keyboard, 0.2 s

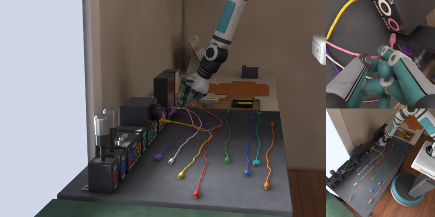R 86 428 2027, -47 85 23, 18 -17 97, 15, tips 0 16 122, 9 -6 150, 4 9 150, 16 -12 100, 23 8 77. Base. Camera 519, 0 21 98, 100 0 0

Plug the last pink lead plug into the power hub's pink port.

> d2 f5 s3 k1 q4 z6
